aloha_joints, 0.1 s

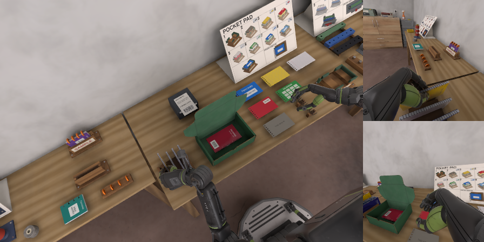R joints 2 78 -8 124 87 -23 39, 447 -223 202, 18 74 -65, 97 0 26, 25, tips 15 27 125, 21 67 125, 4 67 125, -12 68 122, -28 69 109. L joints 19 16 -2 115 -20 -97 96, 524 364 119, 65 -4 -76, -2 -100 4, 2, tips 15 -38 124, 21 -55 126, 4 -55 125, -13 -56 121, -28 -54 109. Torso joints 420. Base. Camera 187 324 1070, 46 -12 -88, -49 -86 -15
[0.333, 0.285, -0.033, 2.015, -0.347, -1.702, 1.682, 0.02, 0.015, -0.038, 0.124, 0.021, -0.055, 0.126, 0.004, -0.055, 0.125, -0.013, -0.056, 0.121, -0.028, -0.054, 0.109, 0.028, 1.354, -0.143, 2.165, 1.515, -0.401, 0.674, 0.26, 0.015, 0.027, 0.125, 0.021, 0.067, 0.125, 0.004, 0.067, 0.125, -0.012, 0.068, 0.122, -0.028, 0.069, 0.109, 0.420, 0.000, 0.000, 0.000]

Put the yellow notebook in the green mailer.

[0.307, 0.357, -0.015, 2.119, -0.282, -1.658, 1.580, 0.00, 0.017, -0.052, 0.119, 0.020, -0.047, 0.122, 0.004, -0.051, 0.123, -0.012, -0.055, 0.121, -0.027, -0.053, 0.109, 0.028, 1.354, -0.144, 2.166, 1.513, -0.402, 0.676, 0.26, 0.015, 0.026, 0.125, 0.021, 0.067, 0.125, 0.004, 0.067, 0.126, -0.012, 0.068, 0.122, -0.028, 0.069, 0.109, 0.420, 0.000, 0.000, 0.000]
